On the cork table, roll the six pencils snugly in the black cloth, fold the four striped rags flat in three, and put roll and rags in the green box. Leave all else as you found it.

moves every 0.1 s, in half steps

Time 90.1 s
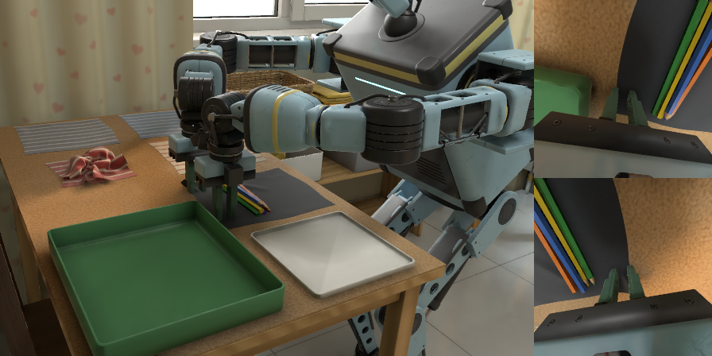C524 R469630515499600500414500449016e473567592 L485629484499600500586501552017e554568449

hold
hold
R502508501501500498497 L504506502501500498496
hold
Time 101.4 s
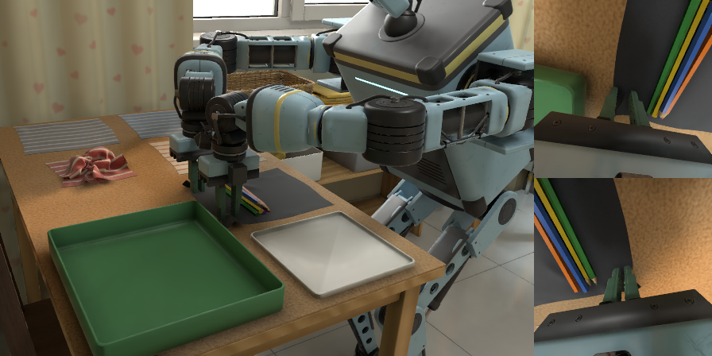C524 R469630515500600500415500448007e473567592 L487629485499600499585501552021e554568448

hold
L498508499501500498497
hold
L500506500500500500497
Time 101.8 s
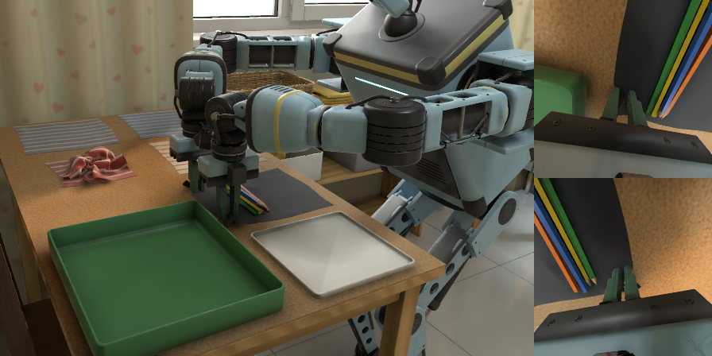C524 R469630515500600500415500448007e473567592 L487629485499600500585501552014e554568449

hold
L500508500498500499497
hold
hold
hold
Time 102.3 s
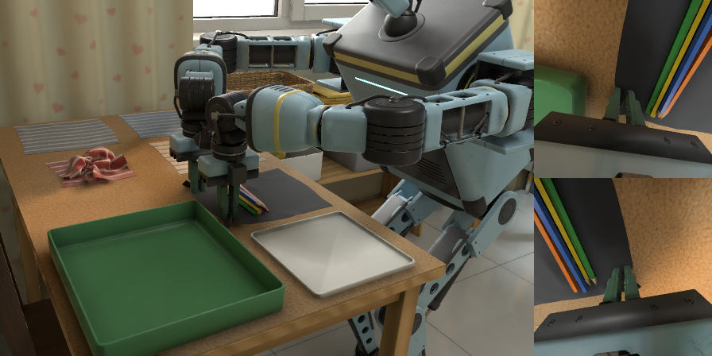C524 R469630515500600499415500448007e473567592 L487629485499600499585501552012e554568449

L501506498501500498496
hold
L501508498
hold
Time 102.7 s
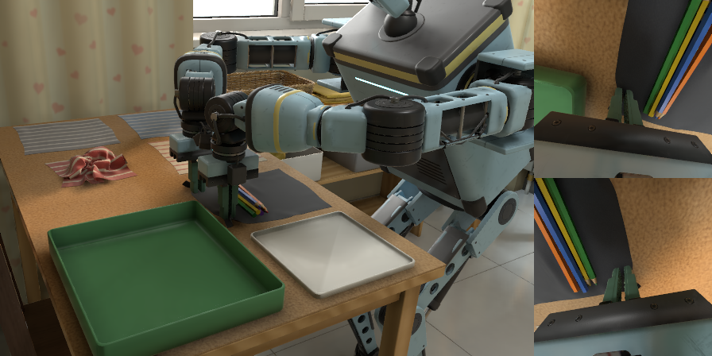C524 R469630515500600499415500448007e473567592 L487629485499600500585501552006e554568449

L501508498498500499495
hold
hold
hold
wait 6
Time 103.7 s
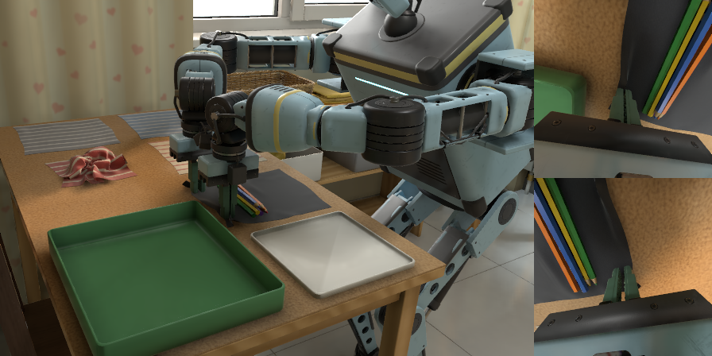C524 R469630515500600499415500448007e473567592 L487629485499600499585501552002e554568449

R503504503501500503500 L501502498499500502500
R503498503498500504500 L503498499
R505494504498500504500 L503492499496500505500
R505488504498502505500 L503488499495500507500
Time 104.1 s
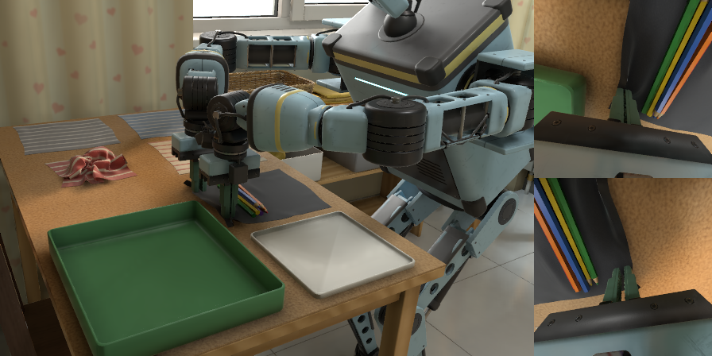C524 R470630515498600499415498448007e473567593 L487629486498600499585502552002e555568448

R505486504496502509500 L505486498495500507500
R505486504493500510500 L504488500494500508500
R505488504493500510500 L504488500493500512500
R506488507493500512500 L508486501490500513500
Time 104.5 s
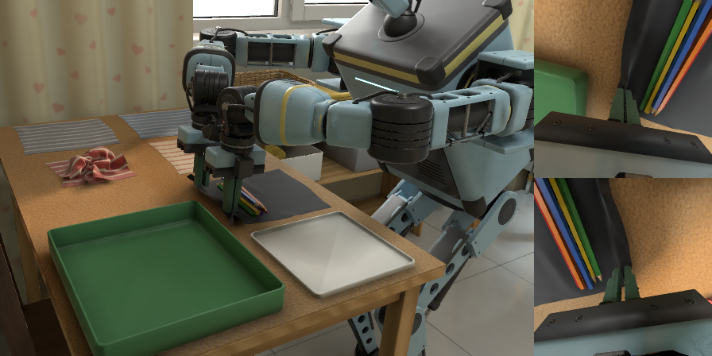C524 R471627516492600495415490449007e473565596 L488626486491600495585510552002e556566446

R506486507491500516500 L510484502489500515500
R508486508489500519500 L509486504488500517500
R510486507489500519500 L510488502488500519500
R509488508489500519500 L512488503488500519500
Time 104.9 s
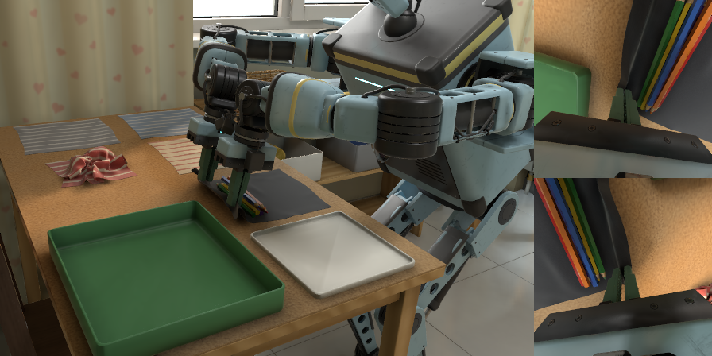C524 R473624517479597486417475450007e473564601 L490622487478597486582526550002e558563443

R509490508489502519500 L512488503488500519500
R511490509489502519500e501490513 L513490506488500519500e508484492
R514490508489500519495e500490511 L512490507489500519500e505482498
R514492508489500519500 L514490508489500519500
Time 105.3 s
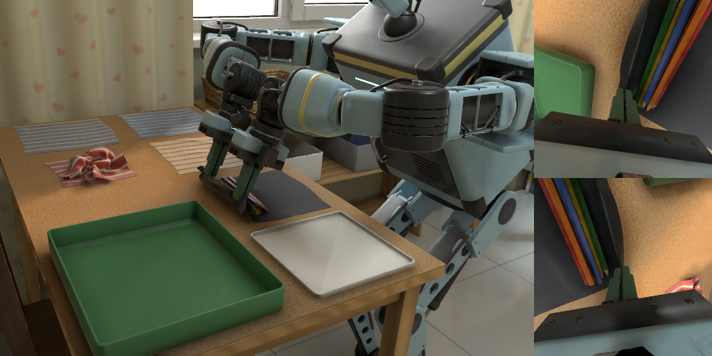C524 R475621519467592480421461453002e473562605 L492620488466592479578540548002e560560442

R514494508490500518500 L514494508488500519500
R514496508490500518500 L512496507488500519500
R514498508490500518500 L512498507490500518500
R512500507490500518500 L514500508490500518500
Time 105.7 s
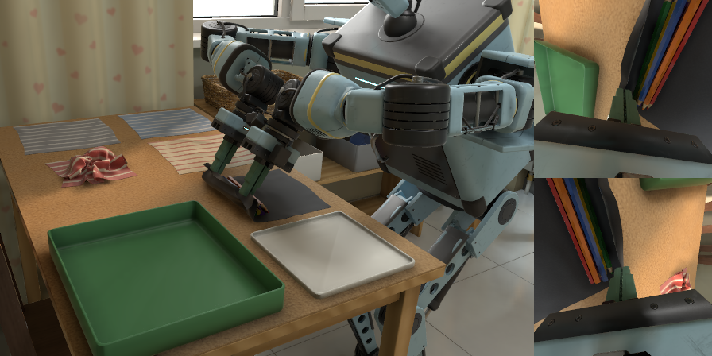C524 R478620521453584472428445457002e473563606 L495619490452583471571556543002e560559442

R512502507490500518500 L512502507488500517500
R512504507490500518500 L512502507488500517500
R512506507490500518500 L512504507490500518500
R512504507490500518500 L512504507491500516500
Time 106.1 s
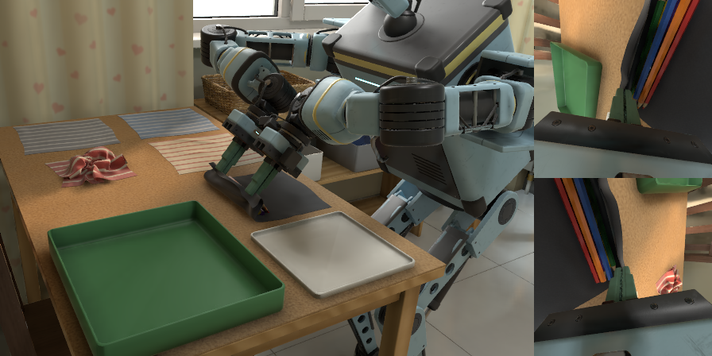C524 R481621522443575466436433462002e473565606 L498620492442574465563568538002e559560443

R507502503493500510500 L507504505493500510500
R502502501
hold
hold
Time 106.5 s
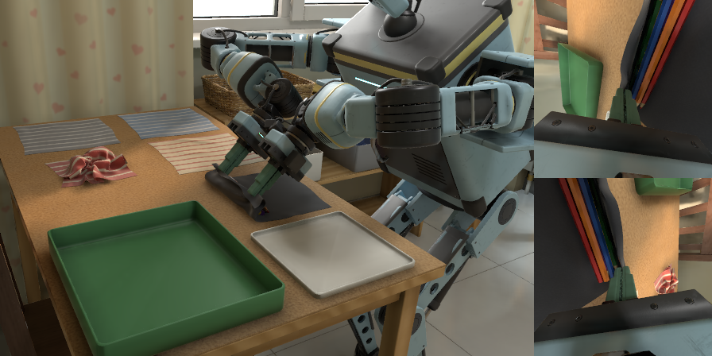C524 R482621523440571463439429464002e473567606 L499620493439570463560571536002e558560444

hold
hold
R502500501499500502500 L502500501
R507502505497502507500e499498493 L505502502498500505500
R514504508493500510500 L511504505493500510500
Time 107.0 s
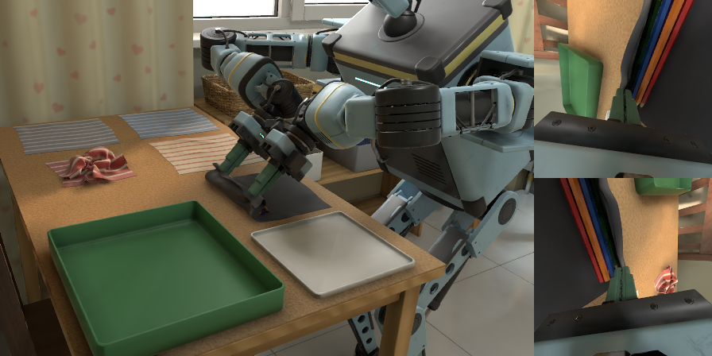C524 R482621523439570463440429464002e472567605 L499620493439570463559572536002e558560444

R514502508493500510500 L512504507493500510500
R514504508495500507500 L510504507494500508500
R512504507498500505500 L510504507
R510504507 L510504507
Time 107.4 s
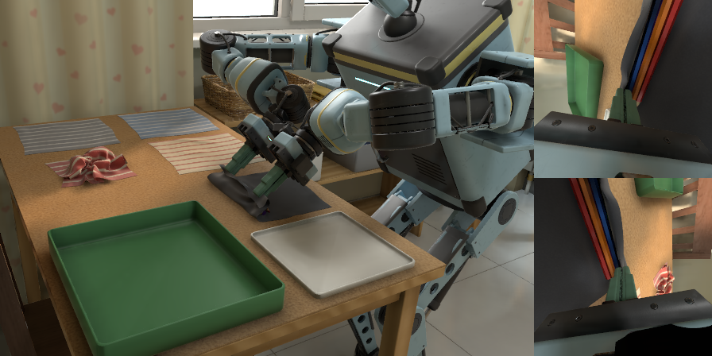C524 R486622525434564460445423467002e473569604 L502621494434564460554577533002e556562446

R508504506 L508504506e497496503
R508506506 L509506504
R508506506 L509506504
R507504503 L507504503
